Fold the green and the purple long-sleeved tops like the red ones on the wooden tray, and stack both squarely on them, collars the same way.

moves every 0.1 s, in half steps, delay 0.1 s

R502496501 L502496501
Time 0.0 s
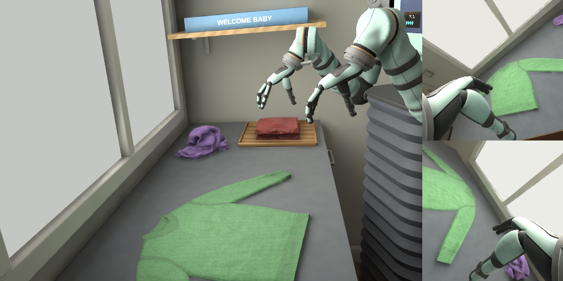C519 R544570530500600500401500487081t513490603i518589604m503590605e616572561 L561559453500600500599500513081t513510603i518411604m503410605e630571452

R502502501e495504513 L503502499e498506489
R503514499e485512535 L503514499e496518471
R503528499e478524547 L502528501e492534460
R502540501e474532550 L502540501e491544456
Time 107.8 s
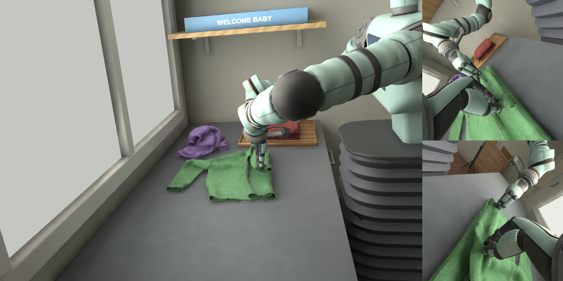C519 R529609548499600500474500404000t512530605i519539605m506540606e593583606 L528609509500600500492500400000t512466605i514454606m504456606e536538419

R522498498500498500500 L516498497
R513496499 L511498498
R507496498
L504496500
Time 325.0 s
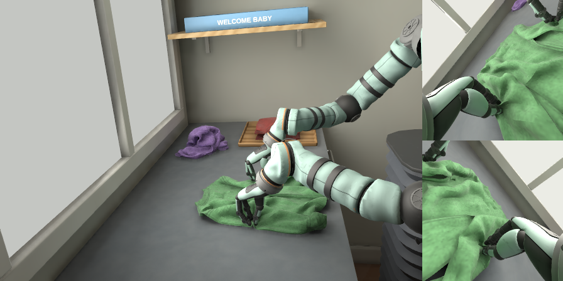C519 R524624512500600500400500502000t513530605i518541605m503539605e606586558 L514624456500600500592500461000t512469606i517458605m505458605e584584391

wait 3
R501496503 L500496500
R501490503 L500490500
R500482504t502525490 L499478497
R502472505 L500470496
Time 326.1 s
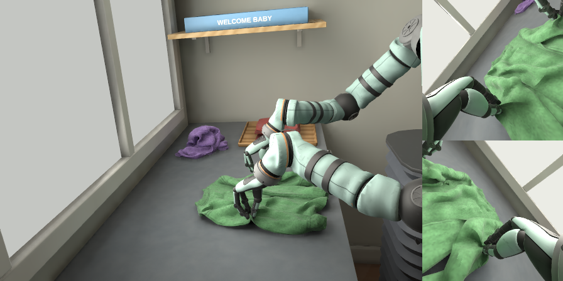C519 R524617515500600500400500502000t513531605i518541605m503539605e605584560 L513617454500600500592500462000t512469606i517458605m505458605e582581389

R490480531500510500500 L480480475498490499500
R491484535500510500500 L478484474500490500500
R490486537500510500500 L478488473499490502500
R490490539500510500500 L478490473499490502500
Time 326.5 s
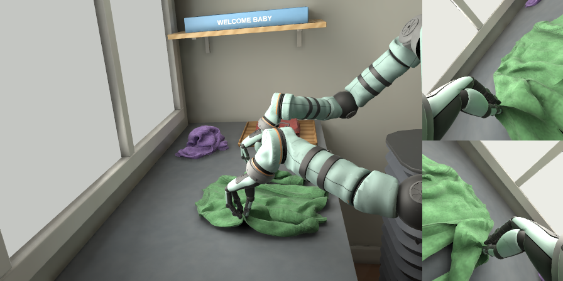C519 R521614522500600500400500509000t513531605i518541605m503539605e605583562 L508613449501600500595499469000t512469606i517458605m505458605e580579388

R488494536500508500500 L478492474500490500500
R490498532502506501500 L479496477500492500500
R490502531502506501500 L479502477499494502500
R488504532499506502500 L478504479499494502500
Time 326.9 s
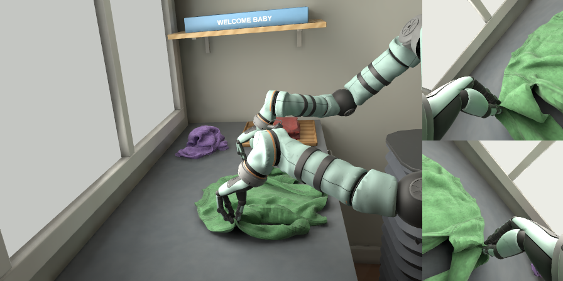C519 R518613529500600500401500515000t513531605i518541605m503539605e605582564 L502613443500600500597500475000t512469606i517458605m505458605e579577387

R488506532499504502500 L478506479500494500500
R489510530500504500500 L478510479500494500500
R489512528 L480512480499494502500
R491510524 L483512483
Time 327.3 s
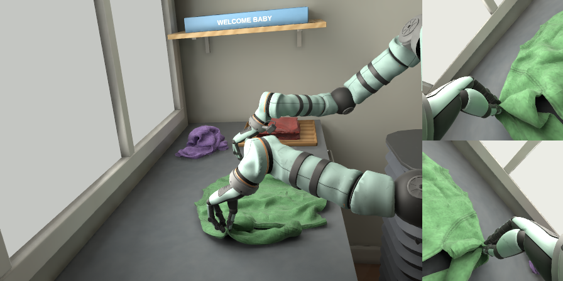C519 R515616536500600500402500519000t513531605i518541605m503539605e605580566 L497615438500600500598500479000t512469606i517458605m505458605e578577387

R495508518 L489508489500498500500
R498504510 L496502494500498500500
hold
L502498501
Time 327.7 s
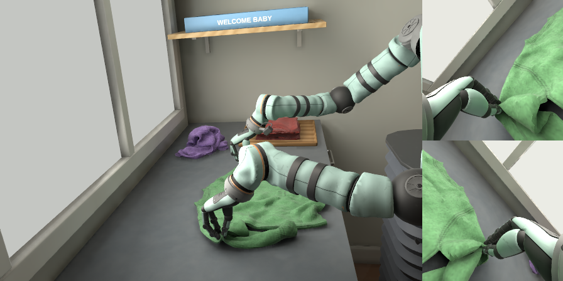C519 R514618540500600500402500519000t513531605i518541605m503539605e605580567 L495618436500600500598500481000t512469606i517458605m505458605e578576388

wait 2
R502498501
hold
R503496499
R501492498e494492504
R500488496500496500500
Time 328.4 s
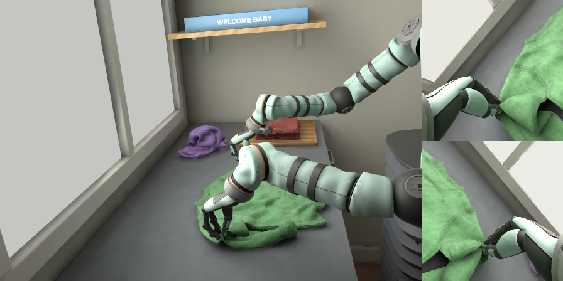C519 R514618539500600500402500519000t513531605i518541605m503539605e605580567 L495618436500600500598500481000t512469606i517458605m505458605e578576388

R498484493500492500500
R498478489500490500500
R497474484500488500500
R499472480500486500500
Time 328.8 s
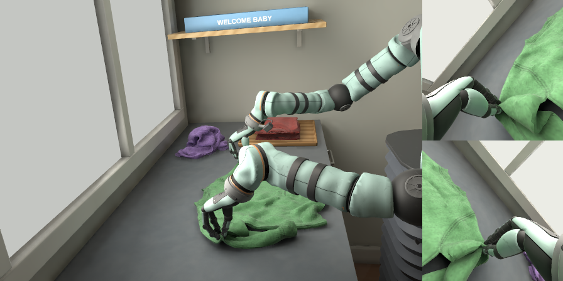C519 R513614537500600500401500512000t513531605i518541605m503539605e603578568 L495618436500600500598500481000t512469606i517458605m505458605e578577388

R498472478500484500500
R497474475500482500500
R495476473500482500500
R494478470500484500500
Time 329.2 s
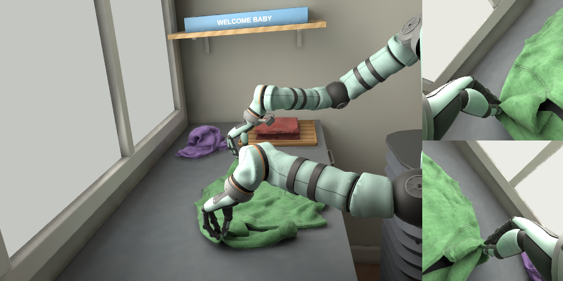C519 R512609532500600500400500500000t513531605i518541605m503539605e601576568 L495618436500600500598500481000t512469606i517458605m505458605e578577388

R495480468499484502500
R496482466497484501500
R496482464498484499500
R496484464500484500500
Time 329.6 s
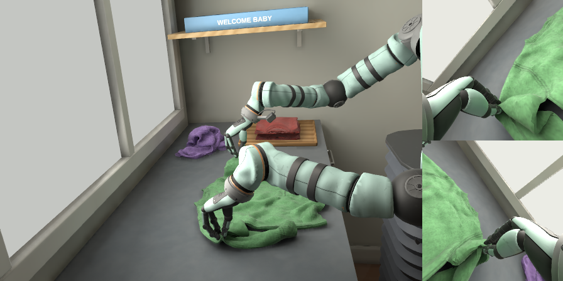C519 R510605524500600500401500487000t513531605i518541605m503539605e597573565 L495618436500600500598500481000t512469606i517458605m505458605e578577388

R496486466500484500500
R496492466500484500500
R496496466500486500500
R496500466500486500500
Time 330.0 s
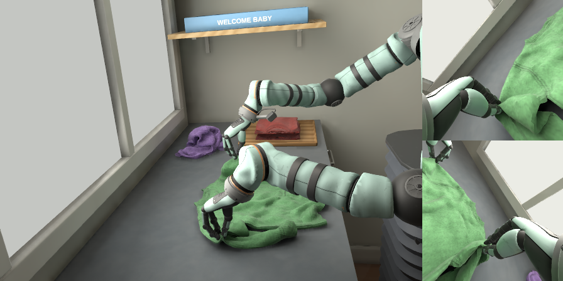C519 R509604517500600500403500475000t513531605i518541605m503539605e594572562 L495618436500600500598500481000t512469606i517458605m505458605e578577388

R496506466499486502500
R496508466499488502500
R498510467500488500500
R497514469500488500500
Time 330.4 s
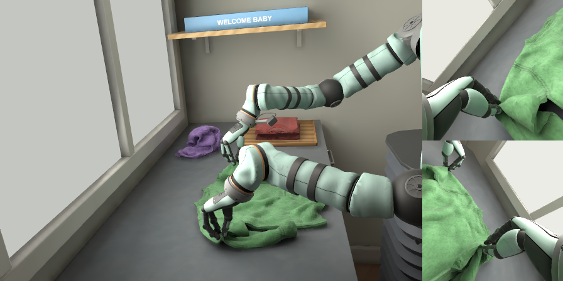C519 R507606509500600500406500466000t513531605i518541605m503539605e592571557 L495618436500600500598500481000t512469606i517458605m505458605e578577388

R497516469500488500500
R497514469500490500500
R499516470499490502500
R499518474499492502500
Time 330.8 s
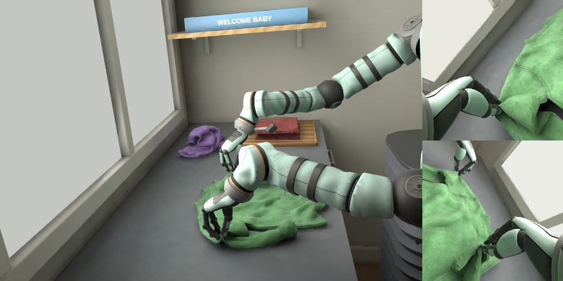C519 R506610502500600500409500458000t513531605i518541605m503539605e590570552 L494618436500600500598500481000t512469606i517458605m505458605e578577388

R498518478500492500500 L502496501
R499516480500494500500
R500512483500496500500
R502508490500496500500
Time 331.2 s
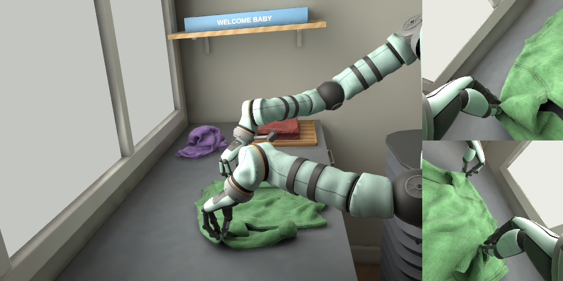C519 R505615496500600500412500453000t513531605i518541605m503539605e589571547 L494618436500600500598500481000t512469606i517458605m505458605e578576388

R502504494
R501502498
R502498501
hold
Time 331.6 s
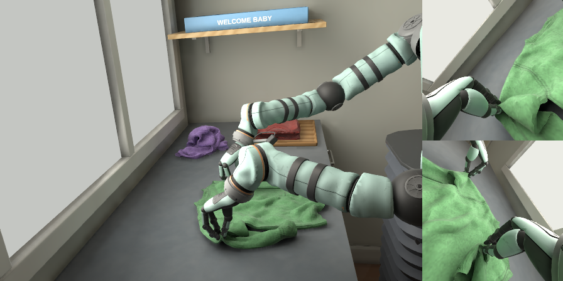C519 R505616495500600500412500452000t513531605i518541605m503539605e588570545 L494618436500600500598500481000t512469606i517458605m505458605e578576388

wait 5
R501496496
R501496492
R501496487
R500498483
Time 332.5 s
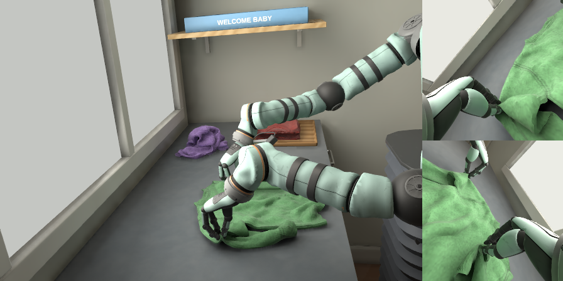C519 R505616494500600500412500452000t513531605i518541605m503539605e588570544 L494618436500600500598500481000t512469606i517458605m505458605e578577388

R500498483
R500498483
R499498485
R499498487
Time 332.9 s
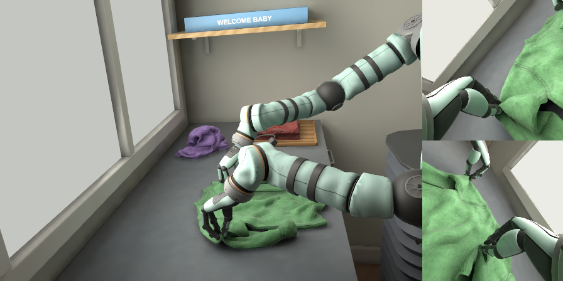C519 R504617490500600500412500452000t513531605i518541605m503539605e587569541 L494618436500600500598500481000t512469606i517458605m505458605e578576388

R500500489
R502504490
R503510493
R502512494
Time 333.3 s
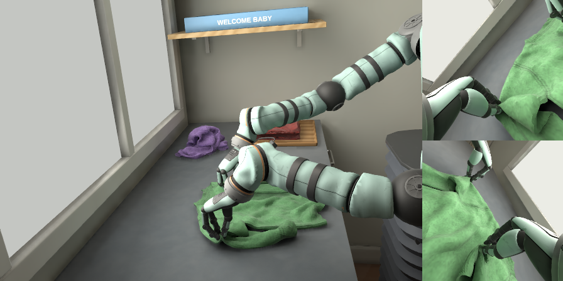C519 R503618487500600500412500452000t513531605i518541605m503539605e586569538 L494618436500600500598500481000t512469606i517458605m505458605e578577388

R504510495
R503506497
hold
R504498501
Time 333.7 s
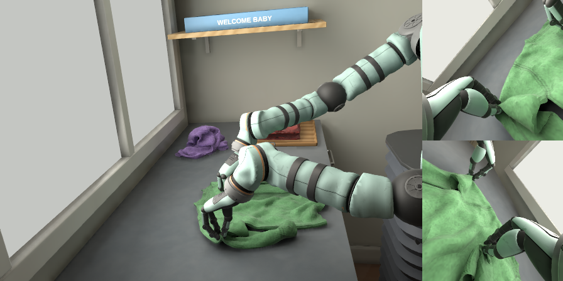C519 R503620486500600500412500452000t513531605i518541605m503539605e586569536 L494618436500600500598500481000t512469606i517458605m505458605e578577388

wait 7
Rt502519493i499490496m501498498
Rt500505497i500503499m500508500
Rt500493499i500513500m500513500
Rt499490499i499515500m500514500
Rt500488500i498515500m500513501
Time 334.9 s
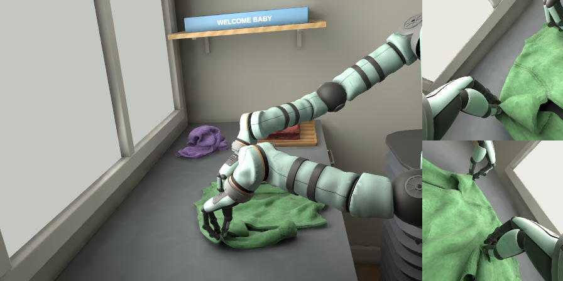C519 R504621486500600500412500452001t513532604i519545605m504545604e586569536 L494618436500600500598500481000t512469606i517458605m505458605e578577388

Rt500494500i499507500m500507501
Ri500502500
Ri500499500
hold
Ri500499500
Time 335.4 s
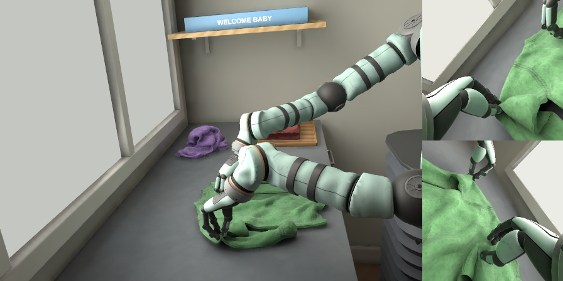C519 R504621486500600500412500452023t513521604i518557605m503557605e586569536 L494618436500600500598500481000t512469606i517458605m505458605e578577388

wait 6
R503490503t500497500i500504500m500504500
R505482504
R505470504t500497500
R505462504
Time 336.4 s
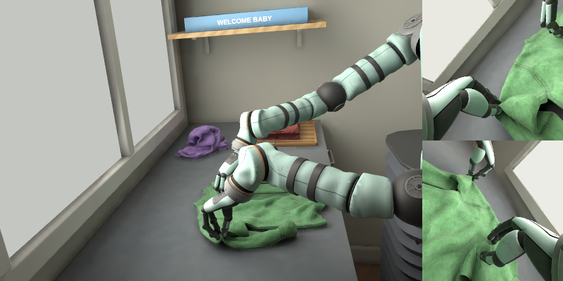C519 R504619486500600500413500452027t513520604i518559605m503560606e586569537 L494618436500600500598500481000t512469606i517458605m505458605e578577388

R503462508
R505466510
R509468516
R510472523
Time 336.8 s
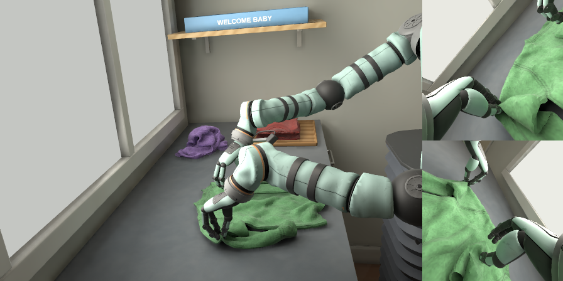C519 R504612488500600500412500452030t513518604i518561605m503561606e586568540 L494618436500600500598500481000t512469606i517458605m505458605e578576388

R513474527
R514474531
R516476536
R519478541
